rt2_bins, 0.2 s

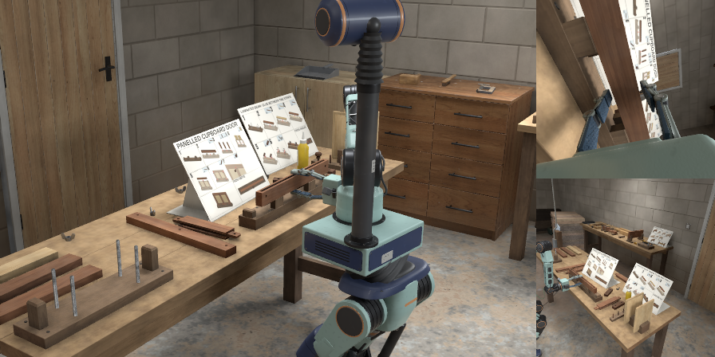R 510 -273 102, 98 18 0, 0 0 100, 64. Base. Camera -1066 1496 905, 66 -68 -32, -72 -70 0

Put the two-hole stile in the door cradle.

0 116 126 128 128 128 128 136 128 128 128
